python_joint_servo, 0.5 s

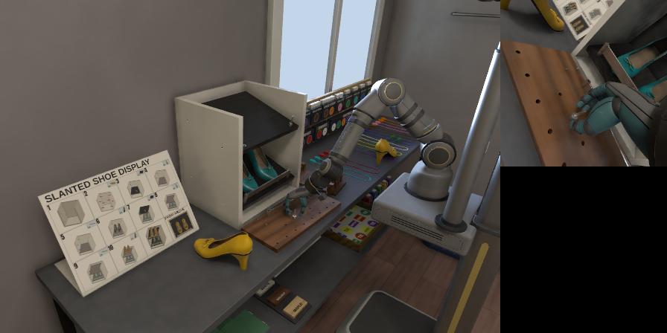R joints -19 40 31 115 -109 30 116, 398 318 45, 0 0 -100, 92 38 0, 24, tips 13 21 105, 20 58 106, 6 57 105. Torso joints 573. Base. Camera -177 1239 773, 58 -68 -45, -75 -66 2
arm.servo_j([-0.332, 0.706, 0.544, 2.007, -1.896, 0.525, 2.027])
arm.gripper.move(0.024)
arm.move_thumb(0.013, 0.021, 0.105)
arm.move_index(0.020, 0.058, 0.106)
arm.move_middle(0.006, 0.057, 0.105)
torso.move(0.573)
base.move(0.000, 0.000, 0.000)

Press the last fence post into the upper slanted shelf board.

arm.servo_j([-0.337, 0.755, 0.536, 1.995, -1.968, 0.542, 2.083])
arm.move_thumb(0.013, 0.020, 0.105)
arm.move_middle(0.006, 0.058, 0.105)
